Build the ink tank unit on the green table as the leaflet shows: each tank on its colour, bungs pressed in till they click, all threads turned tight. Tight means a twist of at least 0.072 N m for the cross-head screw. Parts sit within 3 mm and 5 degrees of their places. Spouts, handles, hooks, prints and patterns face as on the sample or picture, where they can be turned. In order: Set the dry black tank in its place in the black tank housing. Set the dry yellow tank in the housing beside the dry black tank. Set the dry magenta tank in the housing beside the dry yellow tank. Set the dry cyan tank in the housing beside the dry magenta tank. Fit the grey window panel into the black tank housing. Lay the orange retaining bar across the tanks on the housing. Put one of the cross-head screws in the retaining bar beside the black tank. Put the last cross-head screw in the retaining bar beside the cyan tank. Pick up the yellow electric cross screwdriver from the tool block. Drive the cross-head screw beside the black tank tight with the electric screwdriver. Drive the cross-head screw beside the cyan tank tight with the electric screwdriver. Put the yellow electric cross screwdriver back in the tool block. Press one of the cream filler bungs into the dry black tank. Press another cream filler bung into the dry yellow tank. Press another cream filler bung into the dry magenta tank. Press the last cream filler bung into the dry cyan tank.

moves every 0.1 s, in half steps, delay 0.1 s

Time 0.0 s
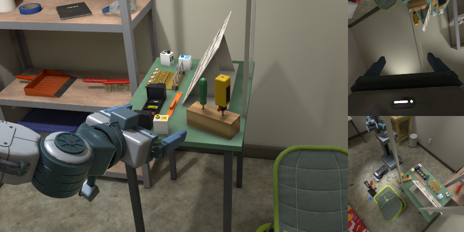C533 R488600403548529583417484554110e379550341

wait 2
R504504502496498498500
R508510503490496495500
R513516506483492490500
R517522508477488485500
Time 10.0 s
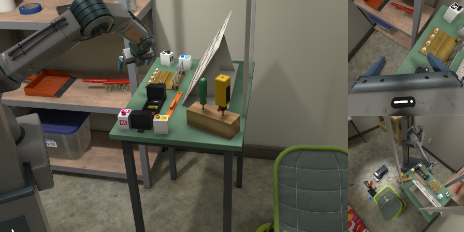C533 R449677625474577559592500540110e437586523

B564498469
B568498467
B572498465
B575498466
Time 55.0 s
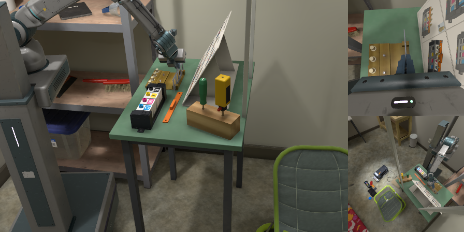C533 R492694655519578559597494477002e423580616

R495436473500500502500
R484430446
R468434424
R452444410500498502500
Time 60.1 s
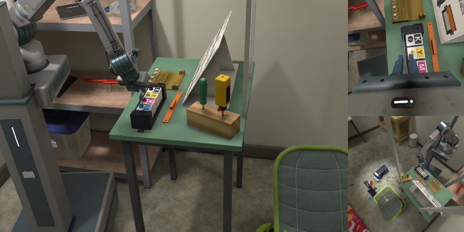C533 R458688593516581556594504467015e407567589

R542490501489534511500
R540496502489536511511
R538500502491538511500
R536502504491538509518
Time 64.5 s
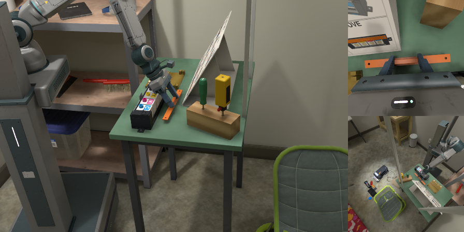C533 R488702597548587486474499403059e422580635

R467410486500496500500e447414456
R448416476500496500500e440418463
R429442468
R425472468500498500500
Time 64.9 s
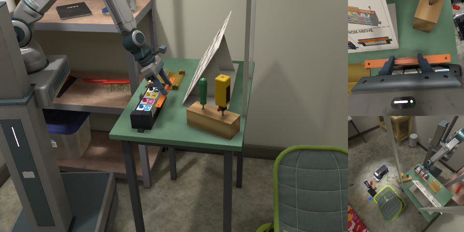C533 R479689593549586487476499403059e411564628

R442500476
R466516484500498502500
R485516492
hold
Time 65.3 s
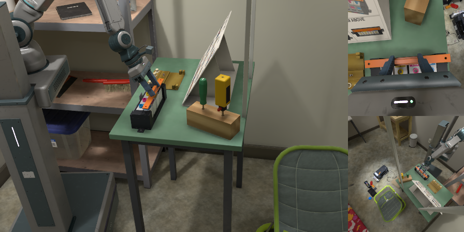C533 R470690589548587488477499403059e410564631

hold
hold
R500506498
R498514500
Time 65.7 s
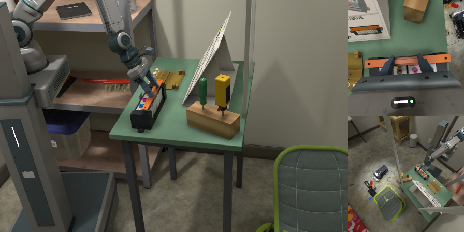C533 R470690589548587488477499403059e411564631

R498518500
R500516502e512514503
R500514500e510512501
R500512500e510510503
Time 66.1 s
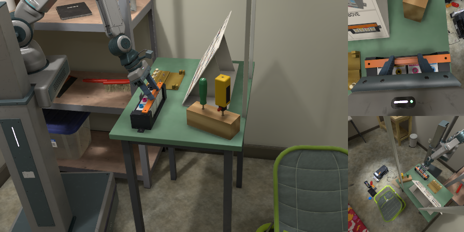C533 R470694589548587488477499403059e413567632

Re506508503
hold
hold
R500502500500500500513
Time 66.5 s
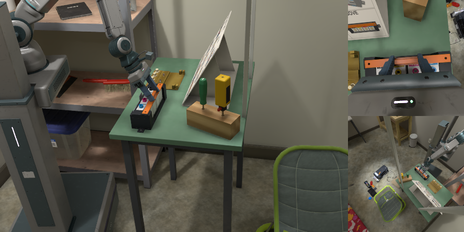C533 R470694589548587488477499403059e414568632

hold
hold
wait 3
R500484500
R500466502
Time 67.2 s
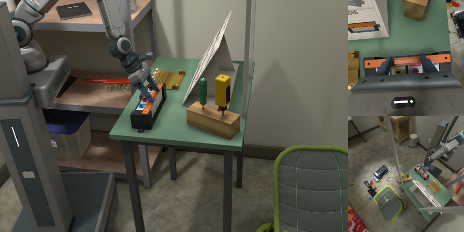C533 R470694589548587488477499403072e413567632

R500450514
R504448533e456452495
R509460565e460462516
R512476594500498502489e468476533
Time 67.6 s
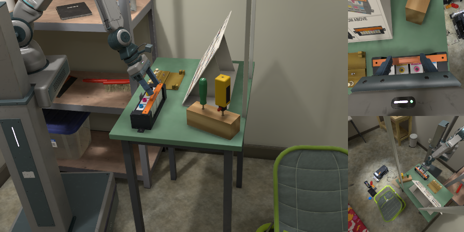C533 R470685593548587488477499403072e405559632

R512496610497492510500e478484516
R512506610496486516485
R509512600496482520500e504494430
R510512594496478522486e515506415
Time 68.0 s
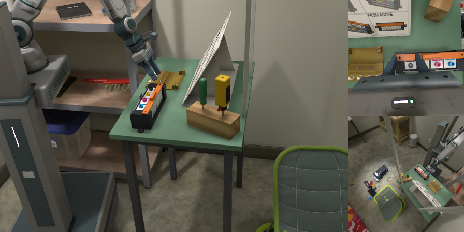C533 R472685615542590489484496401046e403556629

R508516593497476524500e529522423
R505522597499474528486e538536444
R505526599499474528500e546546465
R505530599501472528496e550556481
